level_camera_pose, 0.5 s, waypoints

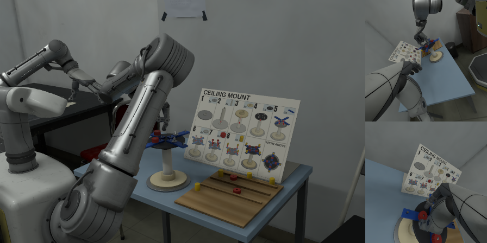R -108 419 1211, 1 100 -1, 92 0 40, 18, tips 15 27 134, 16 74 135, 7 47 78, -11 44 69. L -412 377 1430, 0 100 -1, -93 0 38, 104, tips 6 35 118, 25 -136 118, 7 -137 118, -12 -138 114. Base. Camera 611, -1 31 95, 100 5 0
R473605553501600499592500540018t500500500i500500500m500500500r500500500 L397594607500600499407500538104t500500500i500500500m500500500r500500500 B500500500

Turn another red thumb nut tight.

R472605553500600500505500600018t501499500m500501502r500499503 L397594608500600499408500539104r500501501
